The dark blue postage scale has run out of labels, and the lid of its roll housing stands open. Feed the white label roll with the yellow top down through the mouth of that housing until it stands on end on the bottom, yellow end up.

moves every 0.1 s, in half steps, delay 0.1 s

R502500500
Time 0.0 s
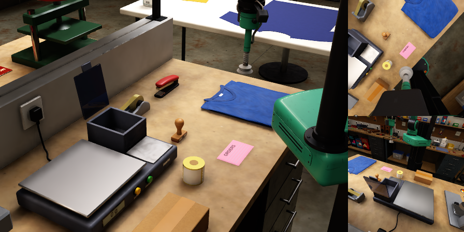C530 R553633542500600500597500524040e597521493

R498504496
R490510490
R474522483
R459534473
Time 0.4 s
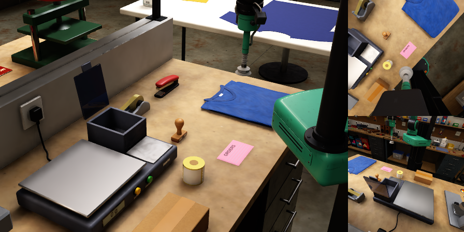C530 R550636540500600500597500523040e595521494

R445548463
R433560460
R429568458
R431574456
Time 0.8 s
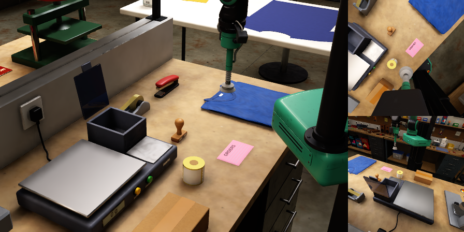C530 R536648532501600500597499524040e583526497

R437576459
R441582461
R449584467500500504500
R457586471
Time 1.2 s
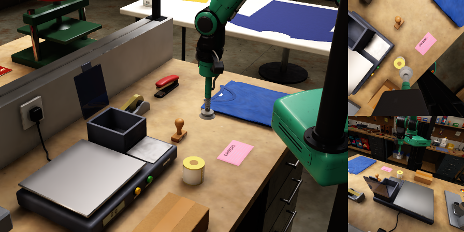C530 R523665524501600500597499524040e568536499

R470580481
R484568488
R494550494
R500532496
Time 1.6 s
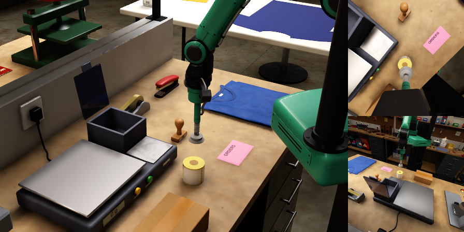C530 R518678521501600500597499524040e560544501

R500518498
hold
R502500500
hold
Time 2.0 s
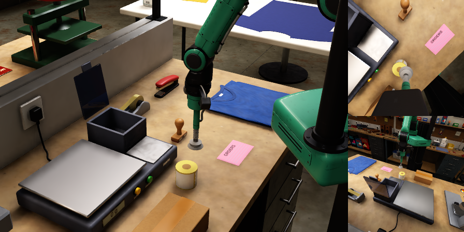C530 R518682521500600500597500524040e558547502

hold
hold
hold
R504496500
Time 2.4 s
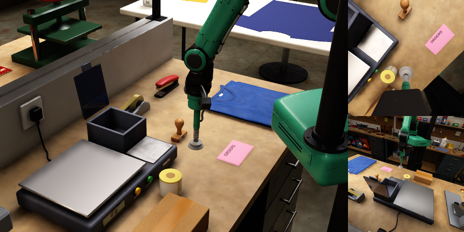C530 R518682521500600500597500524040e558547502

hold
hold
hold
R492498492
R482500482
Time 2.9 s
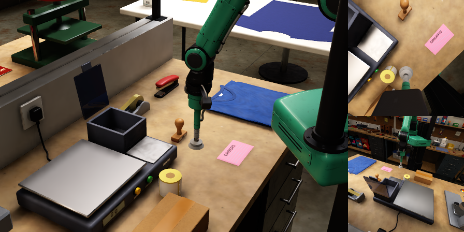C530 R518681521500600500597500524040e558547501

R463502467
R449506453500500500460
R439516447
R441528449
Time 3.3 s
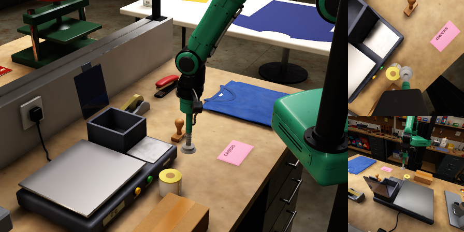C530 R509682514500600500597500524040e552551496

R457542463
R473550479
R490550490
R498540496
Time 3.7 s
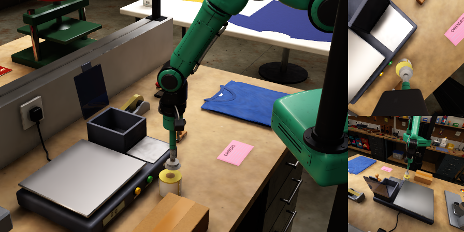C530 R501692507501600500597499523000e546560494

R504528498
R502518500
hold
hold
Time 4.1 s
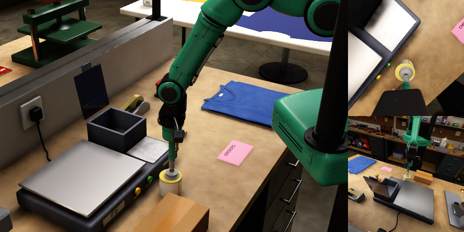C530 R501697506500600500597500524000e544563494

hold
hold
R498492502
R500478502
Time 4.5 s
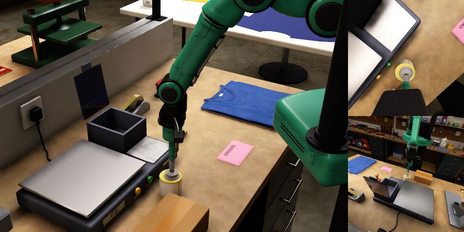C530 R501697506500600500597500524000e544563494

R498452502
R498430504500500502500
R496410506500500504500
R498398506500500506500
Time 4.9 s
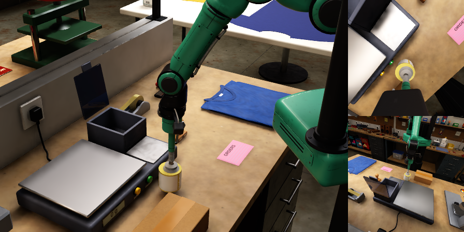C530 R501686506499600501597501524000e549553493

R494392510502500506500
R488396514502500508500
R477408529502500508500
R463426545502500508500
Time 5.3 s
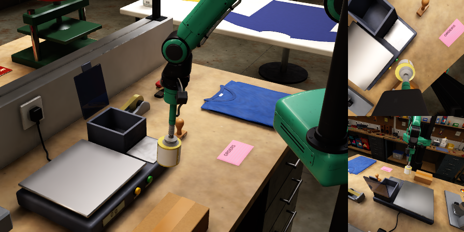C530 R499664508492600502597507524000e559540491

R446458567504500510500
R434488580506500510500
R430502586506500510500
R428502586506500510500
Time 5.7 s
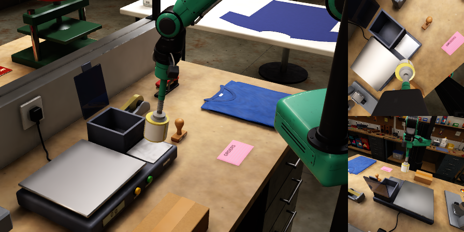C530 R489657522486599505596512524000e557545497

R428500586506500510500
R430500586508500510500
R432502582506500508500
R436506576504502506500
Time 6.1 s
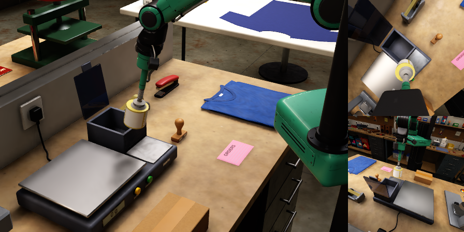C530 R475657539480598509595517525000e550556504

R445508563504500504500
R455510551
R469510535
R480510520
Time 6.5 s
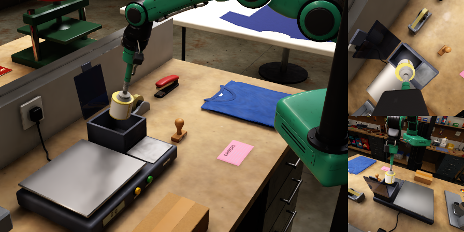C530 R465658551479597510595518525000e546570510

R490506510
hold
hold
hold
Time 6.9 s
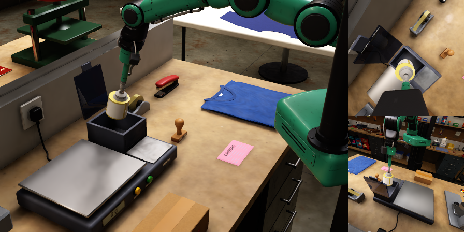C530 R464659552478597511595519525000e545571510

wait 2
R494502504
R490504504
R490504504
hold
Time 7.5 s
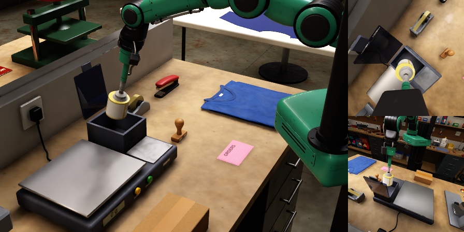C530 R463660553478597511595518525000e545573510

R494502502
R496502502
hold
R498504504
R500512504
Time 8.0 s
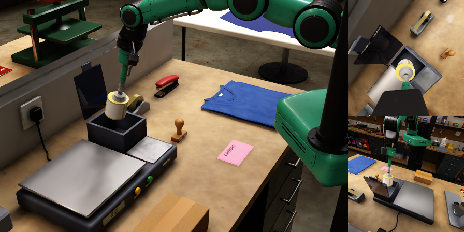C530 R463660553478597511595519525000e545573510

R502526504
R502544504500502498500
R502558504
R500562504498500496500
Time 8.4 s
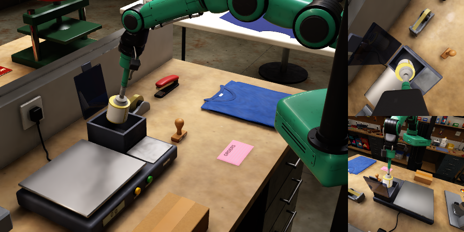C530 R464666553479597511595518524000e544577511

R496558504498500496500
R496552504498500496500
R496544502
R496534502
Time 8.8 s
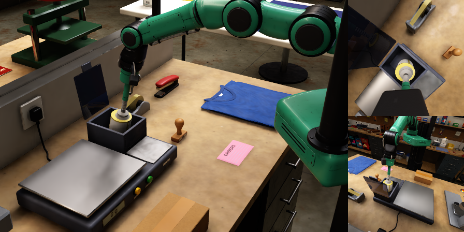C530 R464678553482598509596515524000e542587512

R496526502
R496518502
R496514502
hold
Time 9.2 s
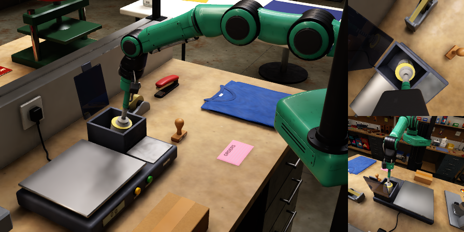C530 R464682553482598510596516524000e542590512

R496512502498500498500
hold
hold
hold
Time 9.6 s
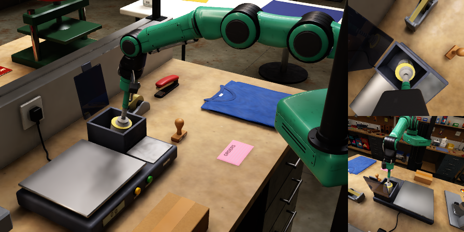C530 R464682553482598509596515524000e542591512

R498512500500500500530
hold
hold
hold
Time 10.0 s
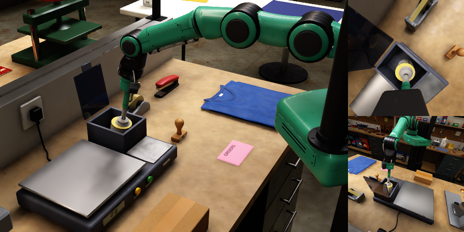C530 R464683553482598509596515524040e542591512

R504494498
R508484496
R508474498
R506462498
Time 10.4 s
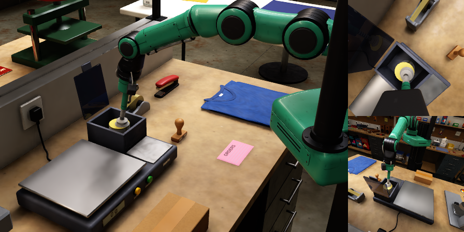C530 R463682553482598509596515524040e542587512

R506446498
R512430494
R520416490
R530408485
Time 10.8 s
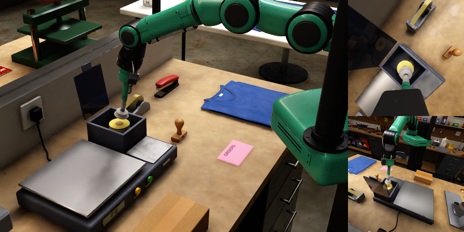C530 R465671553482598509596515524040e545575511

R538412481
R542426479
R538446479
R530466483
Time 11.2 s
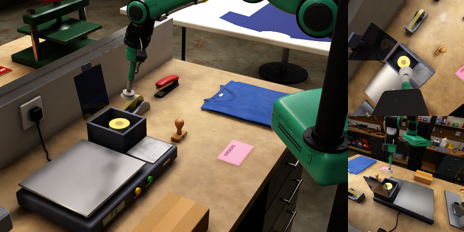C530 R472654550482598509596516524040e551557507

R520480490
hold
R504496498
hold
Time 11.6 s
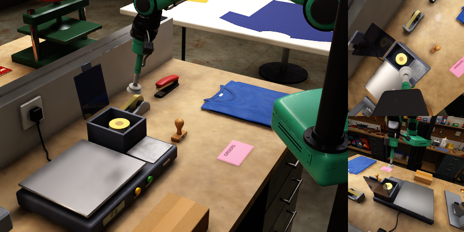C530 R475651548482598509596515524040e553554507

hold
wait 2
R506496498
R508496496
R510494496
